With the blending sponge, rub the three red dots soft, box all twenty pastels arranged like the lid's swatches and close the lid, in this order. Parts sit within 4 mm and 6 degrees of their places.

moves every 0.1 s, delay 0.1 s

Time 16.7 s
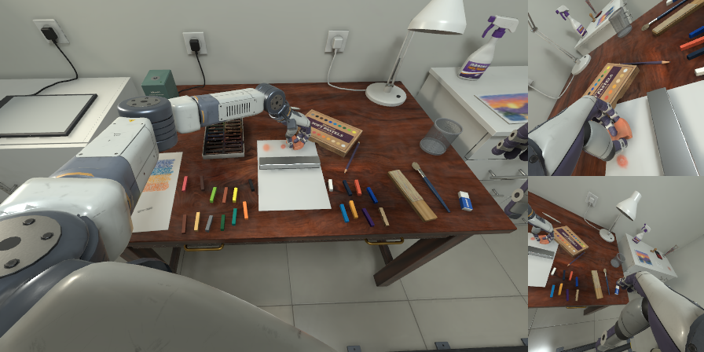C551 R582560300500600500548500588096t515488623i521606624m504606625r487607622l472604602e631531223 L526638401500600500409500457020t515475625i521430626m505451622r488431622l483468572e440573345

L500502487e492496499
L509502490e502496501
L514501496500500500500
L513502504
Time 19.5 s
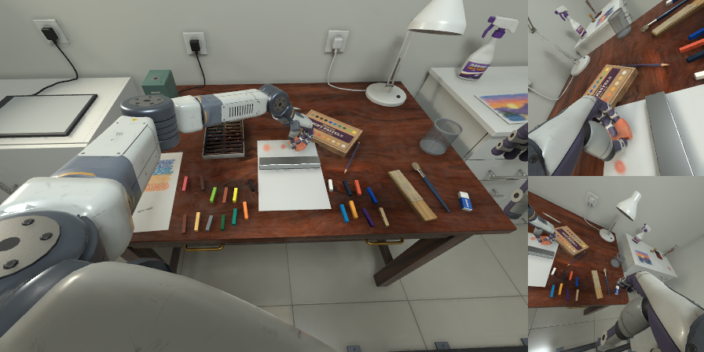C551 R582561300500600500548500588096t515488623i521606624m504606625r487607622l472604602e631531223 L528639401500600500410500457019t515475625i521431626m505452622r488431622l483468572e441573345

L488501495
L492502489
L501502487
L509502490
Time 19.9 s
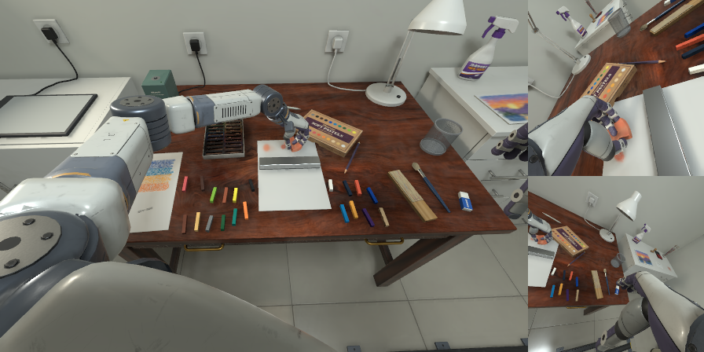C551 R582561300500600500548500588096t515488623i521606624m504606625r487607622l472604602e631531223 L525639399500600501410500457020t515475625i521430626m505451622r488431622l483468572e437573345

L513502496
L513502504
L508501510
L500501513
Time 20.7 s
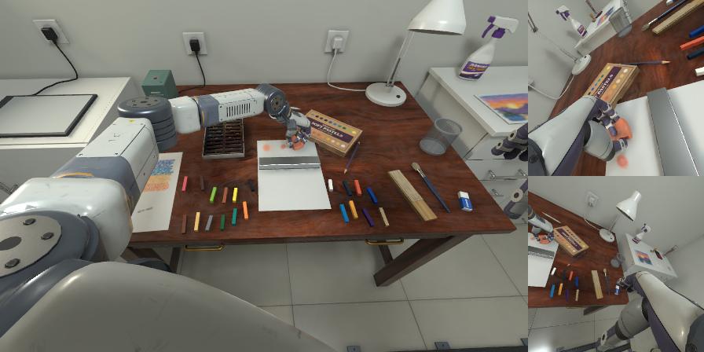C551 R582561300500600500548500588096t515488623i521606624m504606625r487607622l472604602e631531223 L526639401500600500410500457020t515475625i521430626m505451622r488431622l483468572e440574345

L501502487
L509502490
L513502496
L513501504
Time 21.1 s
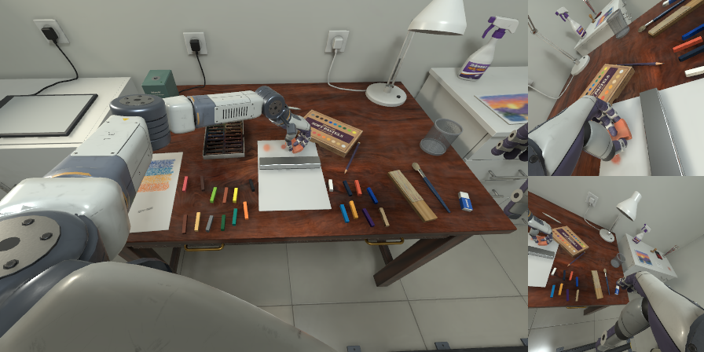C551 R582561300500600500548500588096t515488623i521606624m504606625r487607622l472604602e631531223 L527639397500600500410500457019t515475625i521431626m505452622r488431622l483468572e438573345

L508501510
L500501513
L495501510
L495501506
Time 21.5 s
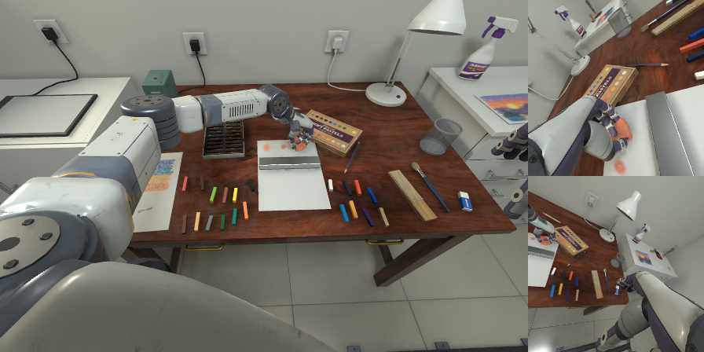C551 R582561300500600500548500588096t515488623i521606624m504606625r487607622l472604602e631531223 L528639401500600500410500457019t515475625i521431626m505452621r488431622l483468572e441573345

hold
hold
hold
L495501499
L489501497
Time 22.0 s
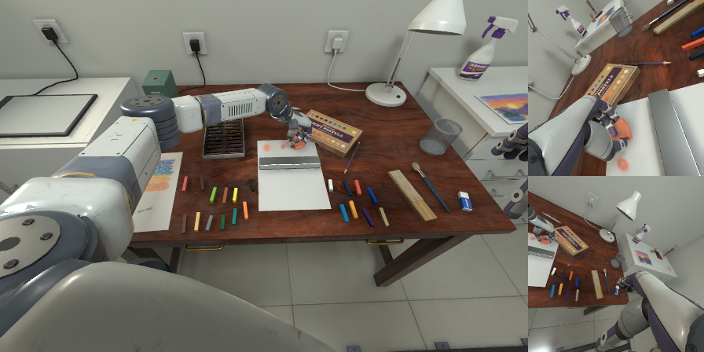C551 R582561300500600500548500588096t515488623i521606624m504606625r487607622l472604602e631531223 L527639401500600500410500457019t515475625i521431626m505451622r488431622l483468572e441573345

L484502496
L482502495
L483502495
L485502496
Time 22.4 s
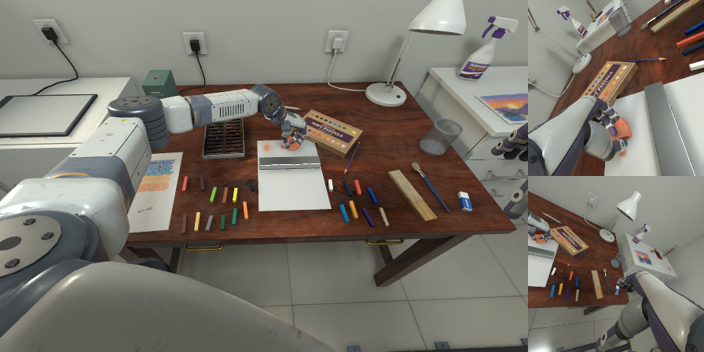C551 R582561300500600500548500588096t515488623i521606624m504606625r487607622l472604602e631531223 L522639400500600501409500457020t515475625i521430626m505451622r488431622l483468572e436573344

L488502503
L489502509
L490502506
L490502498
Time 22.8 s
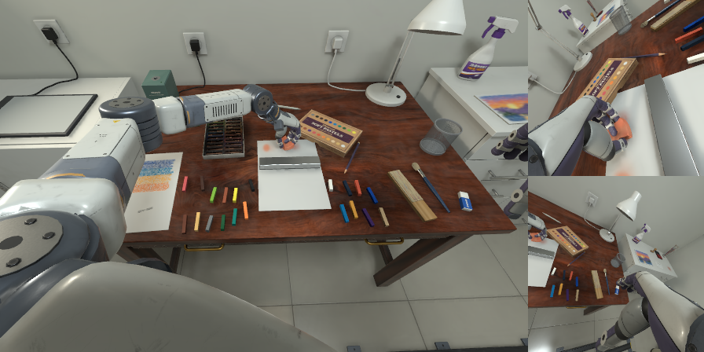C551 R582561300500600500548500588096t515488623i521606624m504606625r487607622l472604602e631531223 L517639401500600500410500457020t515475625i521430626m505451622r488431622l483468572e432573344

L492502490
L497502485
L503502486e496497500
L508502490e502496502
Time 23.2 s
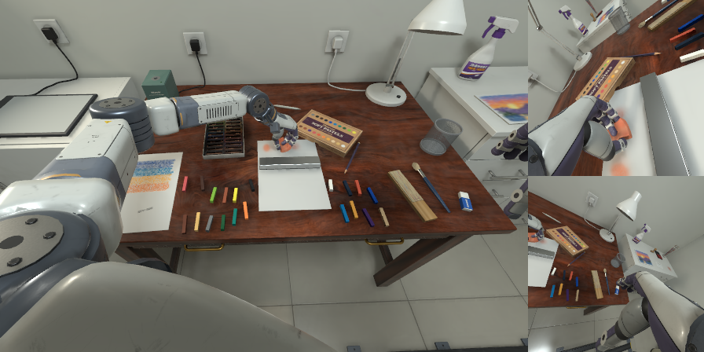C551 R582561300500600500548500588096t515488623i521606624m504606625r487607622l472604602e631531223 L516639397500600501410500457020t515475625i521430626m505451622r488431622l483468572e428572343

L509501501
L508501508
L503501514
L497501514
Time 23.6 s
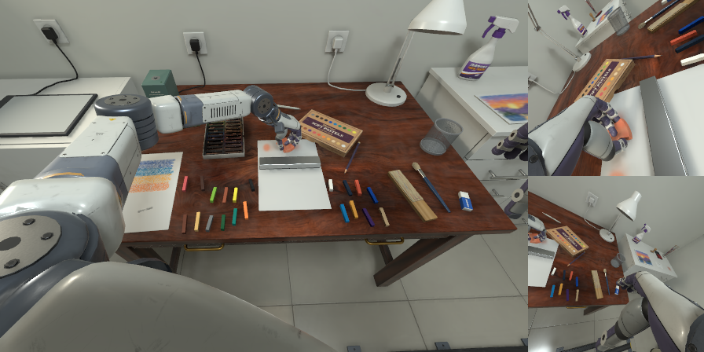C551 R582560300500600500548500588096t515488623i521606624m504606625r487607622l472604602e631531223 L518638399500600500410500457019t515475625i521431626m505452622r488431622l483468572e431572344

L492502507
L490501498
L492501490
L497502486
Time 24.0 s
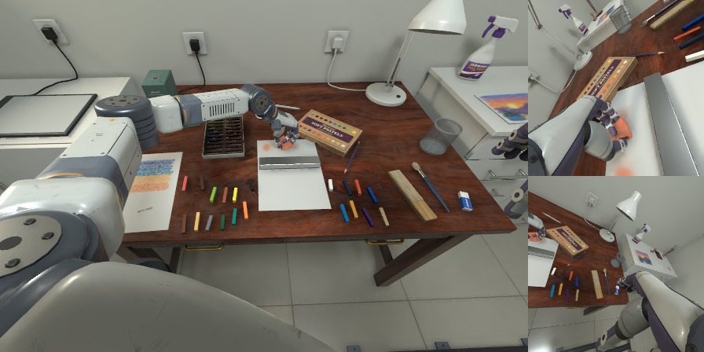C551 R582560300500600500548500588096t515488623i521606624m504606625r487607622l472604602e631531223 L515638400500600500410500457020t515475625i521430626m505451622r488431622l483468572e429572343

L504502486
L508502491
L509502500
L508501509
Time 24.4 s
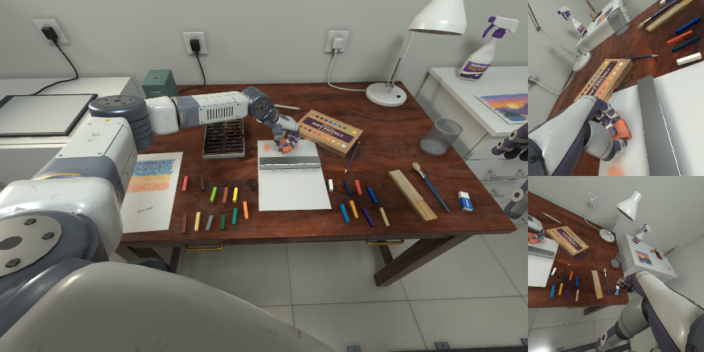C551 R582560300500600500548500588096t515488623i521606624m504606625r487607622l472604602e631531223 L517639397500600501410500457019t515475625i521431626m505452622r488431622l483468572e429572343

L503501514
L497501514
L492501507
L490501499
